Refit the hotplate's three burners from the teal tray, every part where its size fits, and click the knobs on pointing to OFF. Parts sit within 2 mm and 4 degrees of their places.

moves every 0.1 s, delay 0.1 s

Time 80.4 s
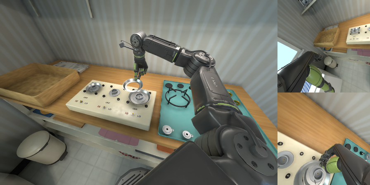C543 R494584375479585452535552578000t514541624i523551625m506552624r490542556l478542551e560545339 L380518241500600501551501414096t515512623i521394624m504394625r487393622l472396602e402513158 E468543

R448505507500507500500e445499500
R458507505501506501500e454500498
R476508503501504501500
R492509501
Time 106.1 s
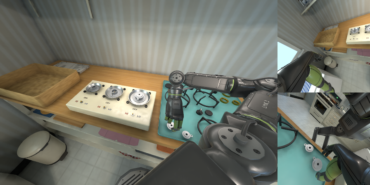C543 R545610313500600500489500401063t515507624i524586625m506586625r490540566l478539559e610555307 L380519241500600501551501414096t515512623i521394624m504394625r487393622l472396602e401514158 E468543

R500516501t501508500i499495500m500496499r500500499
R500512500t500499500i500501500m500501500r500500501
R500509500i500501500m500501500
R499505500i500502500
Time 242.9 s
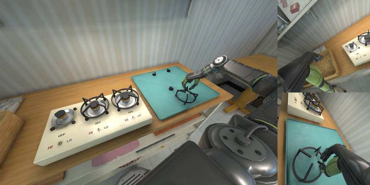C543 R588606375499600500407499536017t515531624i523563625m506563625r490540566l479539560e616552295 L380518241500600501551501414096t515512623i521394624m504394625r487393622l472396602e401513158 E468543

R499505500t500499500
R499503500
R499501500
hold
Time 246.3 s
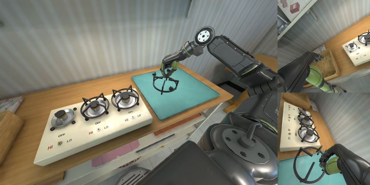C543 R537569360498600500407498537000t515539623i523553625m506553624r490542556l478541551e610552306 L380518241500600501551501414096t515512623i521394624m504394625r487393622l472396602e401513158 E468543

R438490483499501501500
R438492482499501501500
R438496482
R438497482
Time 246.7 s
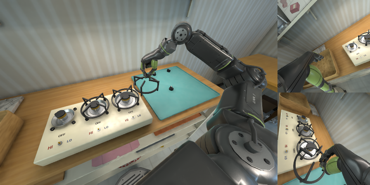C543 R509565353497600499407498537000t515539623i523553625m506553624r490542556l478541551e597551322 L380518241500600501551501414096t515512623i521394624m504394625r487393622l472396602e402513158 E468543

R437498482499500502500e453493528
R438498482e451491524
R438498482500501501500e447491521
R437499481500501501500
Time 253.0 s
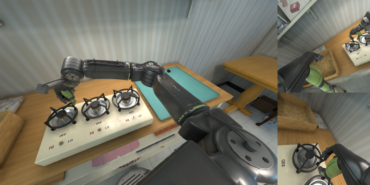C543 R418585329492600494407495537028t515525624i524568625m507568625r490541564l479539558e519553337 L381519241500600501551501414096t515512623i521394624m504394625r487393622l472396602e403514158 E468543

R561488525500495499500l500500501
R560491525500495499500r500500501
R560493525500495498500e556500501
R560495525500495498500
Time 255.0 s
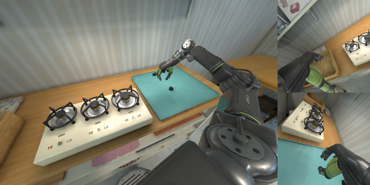C543 R547591383498600498400498503028t515525624i524568625m507568625r490540566l478539560e599557320 L380518241500600501551501414096t515512623i521394624m504394625r487393622l472396602e401513158 E468543

R542528518502496499500
R533526514501497499500
R520520508501498499500
R509513504
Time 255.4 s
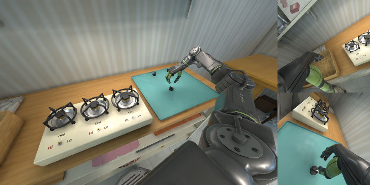C543 R565603391499600499400499497028t515525624i524568625m507568625r490540566l478539560e595559322 L380518241500600501551501414096t515512623i521394624m504394625r487393622l472396602e401513158 E468543

R503505501
R500500500
hold
hold
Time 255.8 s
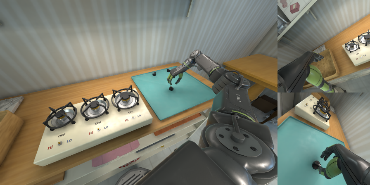C543 R568607392499600500400499497028t515525624i524568625m507568625r490540566l478539560e594561323 L380518241500600501551501414096t515512623i521394624m504394625r487393622l472396602e401513158 E468543

hold
hold
R498499500
hold
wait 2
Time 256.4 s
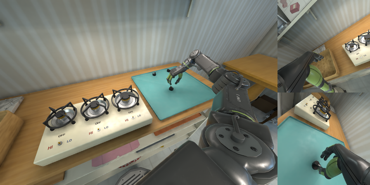C543 R567607392500600500400500497028t515525624i524568625m507568625r490540566l478539560e594561323 L380518241500600501551501414096t515512623i521394624m504394625r487393622l472396602e401513158 E468543

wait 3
R499508500t500503500i500498500m500498500
R499516500500499500500t502518495i499491498m499492497r500500498l501501498
R499519500t501507499i499496499m500497499r500500499l501500500
R499516500t502520493i499490497m499490496r500500497l500500498
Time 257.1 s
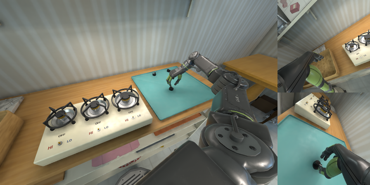C543 R567611393500600500400500496021t515530623i524565625m506565624r490540566l479539559e594562324 L380518241500600501551501414096t515512623i521394624m504394625r487393622l472396602e401513158 E468543

R500512499t499491503i501504501m500504502r500500501l500500501
R500508499l500500501
R500505499t498483505
R501507499t498482505
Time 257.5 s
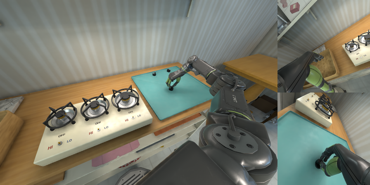C543 R567616393499600500400499496009t516540621i524564624m506564624r490540565l478539559e593564324 L380518241500600501551501414096t515512623i521394624m504394625r487393622l472396602e401513158 E468543

R502508500t499482504
R503509501t499482504
R503510501t500481503
Rt500482503
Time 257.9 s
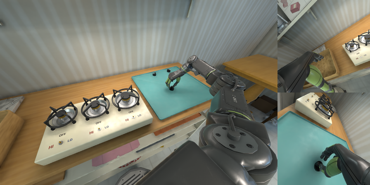C543 R567615393499600501400499496018t515533623i524566625m506566625r490540566l479539560e593564325 L380519241500600501551501414096t515512623i521394624m504394625r487393622l472396602e402514159 E468543

Rt500482503
hold
Rt501485502
R501501502500500500500t502487502
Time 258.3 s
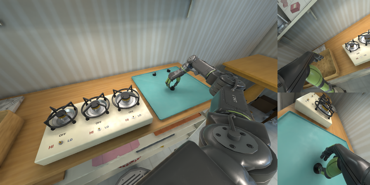C543 R567615394499600501400500496025t514526624i524566625m506566625r490540566l479539560e593564325 L380519241500600501551501414096t515512623i521394624m504394625r487393622l472396602e402514159 E468543

Rt502488502
Rt502494501
Rt501499501
Rt501502500
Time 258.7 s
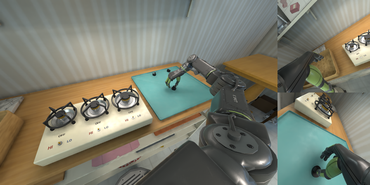C543 R566615393500600501400500496035t515516626i524566625m506566625r490540566l479539560e593563324 L380518241500600501551501414096t515512623i521394624m504394625r487393622l472396602e401513158 E468543

Rt500504500
R500500500500500500500t501506500
Rt501508499
R499500500t501509499
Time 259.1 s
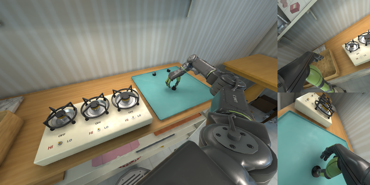C543 R567615393500600501400500496033t515518626i524566625m506566625r490540566l479539560e593563324 L380518241500600501551501414096t515512623i521394624m504394625r487393622l472396602e401513158 E468543

Rt500508499
R499499500500500500500t500506499
Rt500505499
hold
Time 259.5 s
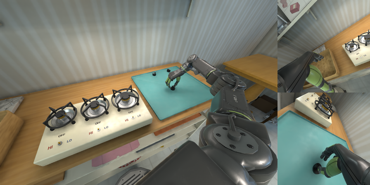C543 R567615393500600501400500496024t516527625i524566625m506566625r490540566l479539560e593563324 L380518241500600501551501414096t515512623i521394624m504394625r487393622l472396602e401513158 E468543

R500499499
R500500499t499499499i500502500m500502500
R501505498499500500500t499498500
R502510497t499497500
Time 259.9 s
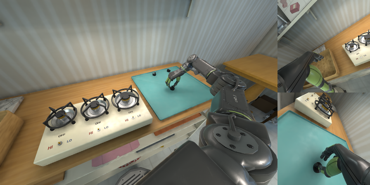C543 R567615393500600501400500496022t516530624i524566625m506567625r490540566l479539560e593563324 L380518241500600501551501414096t515512623i521394624m504394625r487393622l472396602e401513158 E468543

R502510498499500500500t500496501
R501509499t501495501
R501504500t503493502
R501497501t503493502
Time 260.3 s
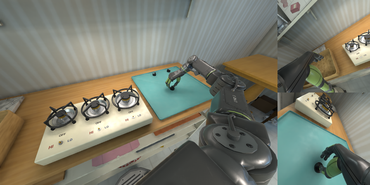C543 R567616393500600501400500496023t513530623i524568625m506568625r490540566l479539560e594564325 L380519241500600501551501414096t515512623i521394624m504394625r487393622l472396602e402514159 E468543

R501487501t504492502
R501479500
R500480499t500501500
R499486498
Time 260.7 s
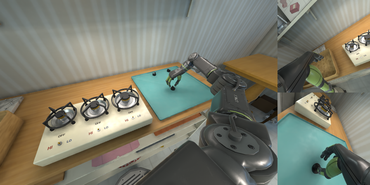C543 R567611393500600500400500496030t516523625i524568625m506568625r490540566l479539560e593562324 L380518241500600500551501414096t515512623i521394624m504394625r487393622l472396602e401513158 E468543

hold
hold
hold
R499499500
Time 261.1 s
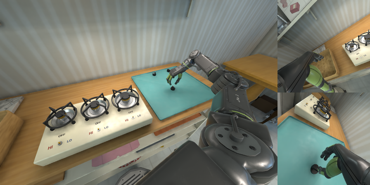C543 R567608393500600500400500496028t516525625i524568625m506568625r490540566l479539560e594561324 L380518241500600501551501414096t515512623i521394624m504394625r487393622l472396602e401513158 E468543

hold
hold
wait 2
R502499500
R504498500
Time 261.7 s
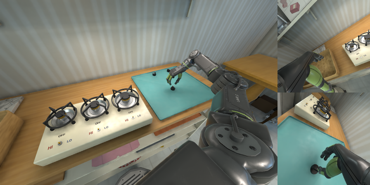C543 R567608393500600500400500496028t516525625i524568625m506568625r490540566l479539560e593561324 L380518241500600501551501414096t515512623i521394624m504394625r487393622l472396602e401513158 E468543

R506498501
R508498501500501500500
R506498501
R504498500
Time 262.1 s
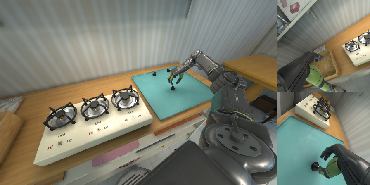C543 R570607393500600500400500497028t516525625i524568625m506568625r490540566l479539560e593561324 L380518241500600501551501414096t515512623i521394624m504394625r487393622l472396602e401513158 E468543

R501499500
hold
hold
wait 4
R501508499t500505499i499500500m500499500
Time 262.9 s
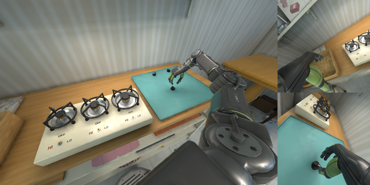C543 R571607394500600500400500497028t516525625i524568625m506568625r490540566l479539560e592561325 L380518241500600501551501414096t515512623i521394624m504394625r487393622l472396602e401513158 E468543

R501516499t501515496i499494499m500494498r500500498l500500498
R500518499t500507499i499498500m500497500r501500500l501500500
R500516499t501515495i499493498m500493497r500500498l501500498
R499512499t499492502i501502501m500502501r500500501l500500501
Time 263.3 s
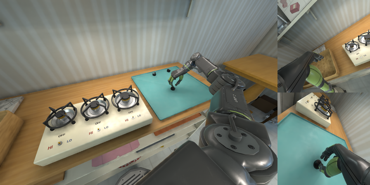C543 R571613393500600500400500497014t516535622i523564624m506564624r490540565l478539559e592563324 L380518241500600501551501414096t515512623i521394624m504394625r487393622l472396602e401513158 E468543

R499508500i501502501l500500501
R500505500
R500503499
hold
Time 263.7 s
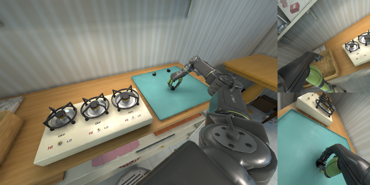C543 R571618393500600500400500497022t515529624i524566625m506566625r490540566l479539559e592565325 L380518241500600501551501414096t515512623i521394624m504394625r487393622l472396602e401513158 E468543

hold
hold
R499499500t500506500i500495500m500496500
hold
Ri500495500m500496500
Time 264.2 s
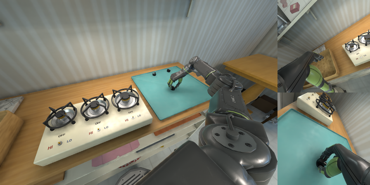C543 R571618393500600500400500497020t515530624i524564625m506564625r490540566l479539560e592565325 L380518241500600501551501414096t515512623i521394624m504394625r487393622l472396602e401513158 E468543

Rt500504500i500495500m500496500
Rt500499500i500499500m500496500
Rm500496500
Rm500496500
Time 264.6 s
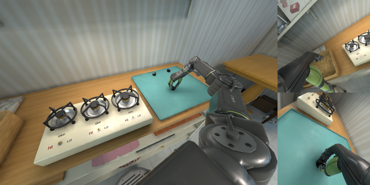C543 R571618393500600500400500497014t515531625i524561626m506559625r490540566l479539560e592565325 L380518241500600501551501414096t515512623i521394624m504394625r487393622l472396602e401513158 E468543

Rm500496500
Rt500502500i500498500m501500500
Rt501510498i499495499m500498499r500500499l500500499
Rr500500498l500500498
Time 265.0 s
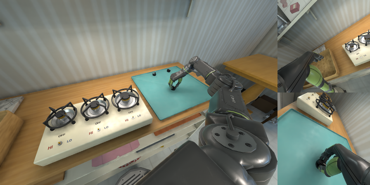C543 R571618393500600500400500497013t515530625i524560626m506557625r490540566l479539560e592565325 L380518241500600501551501414096t515512623i521394624m504394625r487393622l472396602e401513158 E468543

Rt501507498r500500497
Rt500507498i499496499m500495498r500500497l501501498
Rr500500497l501501498
Rt500509498i499495499m500494498l501501498
Rt500511497i499495498r500501498l500500498
Rt501512496i499494498m499494497r500501498l500500498
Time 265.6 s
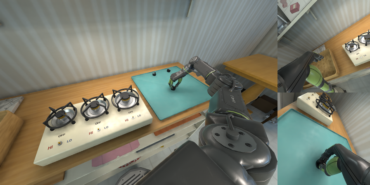C543 R571618393500600500400500497007t515535624i523557625m507556625r490540562l479540556e592565325 L380518241500600501551501414096t515512623i521394624m504394625r487393622l472396602e401513158 E468543

Rt501514496i499493498m499493497r500501498l500500498
hold
Rt501516495m500492497r500501498l500501498
Rt501517494i499492497m500491496
